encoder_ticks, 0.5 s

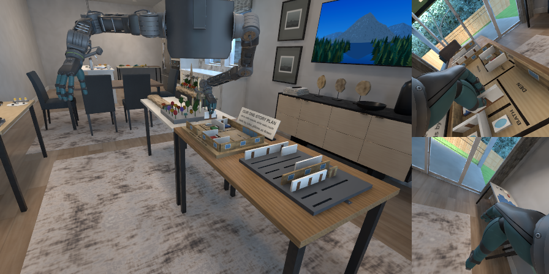R joints 78 110 -97 128 -116 39 -151, 391 -471 1207, 0 0 -100, 100 -1 0, 96, tips 15 -12 123, 21 106 124, 4 106 125, -13 107 122. L joints -50 14 -93 65 -76 -105 151, -296 78 956, 6 3 -100, -89 -44 -6, 3, tips 15 -36 124, 24 -54 125, 7 -53 125, -11 -43 56. Torso joints 618. Base. Camera 1227 17 1366, -93 2 -37, 1 100 2
2938,3302,950,3502,734,2497,332,96,15,-12,123,21,106,124,4,106,125,-13,107,122,1478,2204,985,2790,1184,857,3763,3,15,-36,124,24,-54,125,7,-53,125,-11,-43,56,618,0,0,2048

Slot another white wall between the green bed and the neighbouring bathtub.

2938,3302,950,3502,734,2497,332,96,15,-12,123,21,106,124,4,106,125,-13,107,122,1494,2210,993,2802,1210,906,3739,0,14,-50,119,23,-50,123,5,-45,121,-11,-43,56,618,0,0,2048
